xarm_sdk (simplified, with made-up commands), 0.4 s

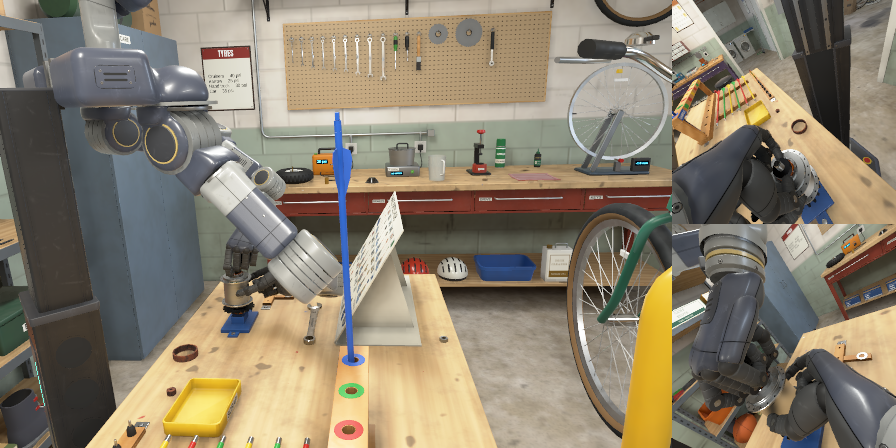R 264 -21 958, -80 52 -29, 54 84 0, 33, tips 14 14 124, 15 79 125, 6 45 63, -10 43 56, -22 42 51. L 252 -13 992, -13 17 -98, 78 63 1, 13, tips 18 -27 107, 17 -66 107, 6 -45 63, -11 -43 56, -22 -42 51. Base. Camera -221 -1005 1393, 60 76 -26, 78 -63 -3
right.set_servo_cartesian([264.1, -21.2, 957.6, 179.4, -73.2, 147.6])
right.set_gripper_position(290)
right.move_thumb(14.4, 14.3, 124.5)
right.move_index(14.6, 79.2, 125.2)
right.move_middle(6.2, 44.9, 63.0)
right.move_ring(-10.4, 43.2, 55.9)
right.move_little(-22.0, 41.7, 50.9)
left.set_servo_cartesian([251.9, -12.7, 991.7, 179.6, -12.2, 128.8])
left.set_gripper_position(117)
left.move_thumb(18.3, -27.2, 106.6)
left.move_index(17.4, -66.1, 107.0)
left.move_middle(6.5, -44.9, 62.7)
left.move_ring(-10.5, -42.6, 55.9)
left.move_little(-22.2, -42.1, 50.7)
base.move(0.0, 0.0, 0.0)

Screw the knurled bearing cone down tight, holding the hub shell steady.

right.set_servo_cartesian([263.2, -20.7, 957.9, 179.5, -73.2, 147.6])
right.set_gripper_position(158)
right.move_thumb(17.0, 43.5, 118.4)
right.move_index(18.1, 50.2, 118.5)
right.move_middle(6.3, 45.0, 63.0)
right.move_ring(-10.8, 42.7, 55.5)
right.move_little(-21.6, 41.7, 50.8)
left.set_servo_cartesian([251.5, -12.3, 991.6, 179.6, -12.2, 128.8])
left.set_gripper_position(199)
left.move_thumb(17.3, -20.8, 105.8)
left.move_index(16.4, -72.8, 107.0)
left.move_middle(6.5, -43.9, 67.7)
left.move_ring(-10.5, -41.6, 60.0)
left.move_little(-21.7, -41.1, 54.2)
base.move(-0.1, 0.0, 0.0)
